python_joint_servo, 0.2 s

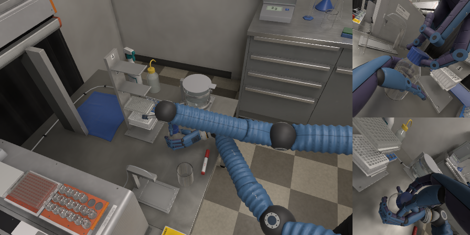R joints 80 0 -27 46 -13 -115 87, 1012 -176 138, 0 0 -100, 13 -99 0, 51, tips 15 2 143, 24 68 143, 6 67 142, -9 31 71. L joints 74 -13 -71 43 -23 -81 172, 1041 -196 57, 95 -15 -26, -15 -99 0, 56, tips 15 -4 145, 22 -81 141, 6 -70 143, -10 -85 138. Torso joints 227. Camera 644 476 1016, 32 -60 -74, -92 -39 -8
right.servo_j([1.388, -0.008, -0.473, 0.806, -0.224, -2.009, 1.515])
right.gripper.move(0.051)
right.move_thumb(0.015, 0.002, 0.143)
right.move_index(0.024, 0.068, 0.143)
right.move_middle(0.006, 0.067, 0.142)
right.move_ring(-0.009, 0.031, 0.071)
left.servo_j([1.285, -0.221, -1.245, 0.754, -0.400, -1.417, 2.999])
left.gripper.move(0.056)
left.move_thumb(0.015, -0.004, 0.145)
left.move_index(0.022, -0.081, 0.141)
left.move_middle(0.006, -0.070, 0.143)
left.move_ring(-0.010, -0.085, 0.138)
torso.move(0.227)

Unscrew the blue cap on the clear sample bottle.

right.servo_j([1.365, 0.012, -0.489, 0.866, -0.206, -1.978, 1.430])
right.gripper.move(0.046)
right.move_thumb(0.015, 0.009, 0.145)
right.move_index(0.024, 0.065, 0.142)
right.move_middle(0.006, 0.065, 0.142)
right.move_ring(-0.009, 0.031, 0.070)
left.servo_j([1.285, -0.221, -1.244, 0.754, -0.398, -1.417, 2.996])
left.gripper.move(0.041)
left.move_thumb(0.016, -0.030, 0.147)
left.move_index(0.021, -0.069, 0.140)
left.move_middle(0.006, -0.049, 0.136)
left.move_ring(-0.010, -0.081, 0.137)
